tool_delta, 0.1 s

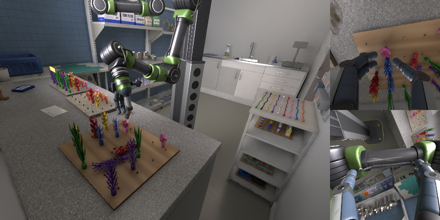R -243 -226 1253, 0 100 0, -91 0 -42, 126, tips 0 -75 146, 12 74 147, -12 74 147. L -152 307 569, 0 100 0, 60 1 -80, 33, tips 0 26 146, 12 -25 147, -12 -25 147. Base. Camera 1324, 3 45 89, 100 -6 0

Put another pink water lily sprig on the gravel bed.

R500500500500500500500 L500505514499500499500t500500500i500500500m500499500 B500500500
